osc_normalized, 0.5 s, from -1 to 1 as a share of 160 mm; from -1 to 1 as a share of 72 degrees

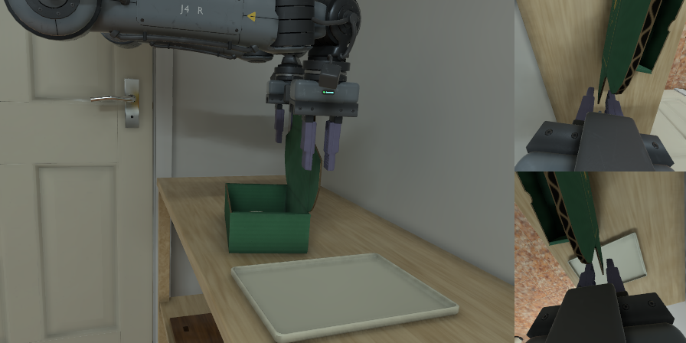R 416 -214 170, 1 3 -100, 96 -27 0, 24. L 495 72 169, -1 -3 -100, -96 26 0, 24. Camera 81 -801 283, 36 91 -20, 93 -36 5

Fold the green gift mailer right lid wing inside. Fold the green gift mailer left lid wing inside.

[0.000, 0.001, 0.002, -0.001, 0.003, 0.002, 0.74, 0.002, -0.001, 0.000, 0.001, 0.002, -0.001, 0.84]
